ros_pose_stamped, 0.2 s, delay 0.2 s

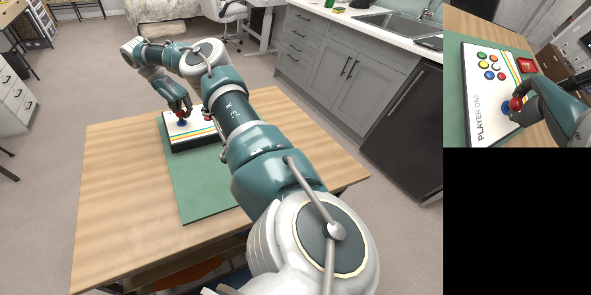R 541 -471 115, 0 0 -100, -98 -18 0, 30, tips 16 25 124, 24 69 126, 6 70 126, -11 43 56, -22 42 51. Head -56 47. Camera 98 -71 555, 37 -56 -74, -83 -55 0
pose: {position: {x: 0.5412, y: -0.4710, z: 0.1152}, orientation: {x: 0.768, y: -0.641, z: 0.000, w: 0.000}}
gripper: {position: 0.0302}
thumb: {thumb_x: 0.0156, thumb_y: 0.0245, thumb_z: 0.1241}
index: {index_x: 0.0237, index_y: 0.0692, index_z: 0.1255}
middle: {middle_x: 0.0059, middle_y: 0.0704, middle_z: 0.1258}
ring: {ring_x: -0.0105, ring_y: 0.0430, ring_z: 0.0558}
little: {little_x: -0.0222, little_y: 0.0416, little_z: 0.0509}
head: {pan: -0.985, tilt: 0.824}

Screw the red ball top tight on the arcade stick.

pose: {position: {x: 0.5406, y: -0.4704, z: 0.1151}, orientation: {x: 0.936, y: -0.353, z: 0.000, w: -0.004}}
gripper: {position: 0.0404}
thumb: {thumb_x: 0.0156, thumb_y: 0.0205, thumb_z: 0.1241}
index: {index_x: 0.0236, index_y: 0.0752, index_z: 0.1255}
middle: {middle_x: 0.0059, middle_y: 0.0747, middle_z: 0.1253}
ring: {ring_x: -0.0105, ring_y: 0.0415, ring_z: 0.0598}
little: {little_x: -0.0217, little_y: 0.0401, little_z: 0.0539}
